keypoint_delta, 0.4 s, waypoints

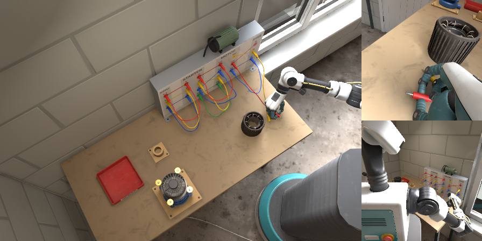R 426 1422 618, 22 92 -32, -82 0 -57, 0, tips 18 35 105, 24 56 107, 7 43 71, -10 40 63, -21 39 56. Base. Camera 1418, -4 92 39, 100 5 0

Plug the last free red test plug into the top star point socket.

R500482500499499499500499499t500504498i496496498m500500495r500500496l500500496 B500500500
